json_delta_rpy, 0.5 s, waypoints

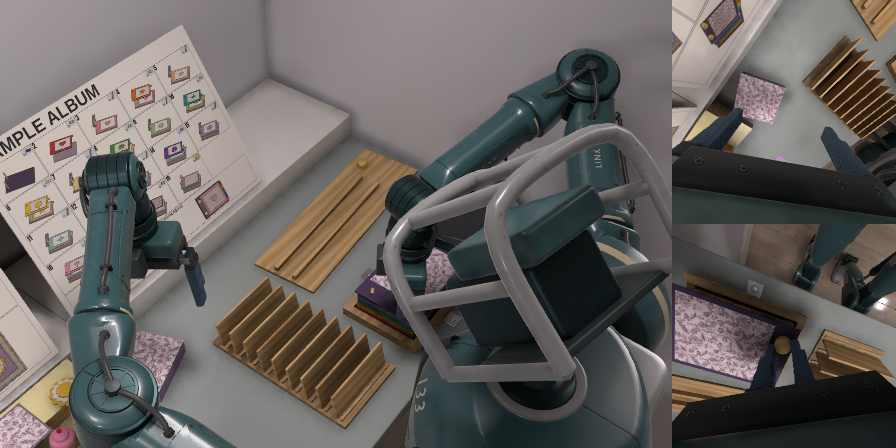R 310 -188 69, 0 0 -100, -60 80 0, 20. L 545 77 154, -13 -3 -99, -84 -53 13, 110. Base. Camera -120 503 1037, 45 -55 -70, -77 -63 0

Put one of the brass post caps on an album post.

{"right": {"position": {"x": 1.3, "y": -2.1, "z": -0.1}, "rotation": {"roll": 0.0, "pitch": 0.1, "yaw": -22.7}, "grip": 0.14}, "left": {"position": {"x": 0.1, "y": -0.1, "z": 0.0}}, "base": {"forward": 0.0, "left": 0.1, "turn_left": 0.0}}
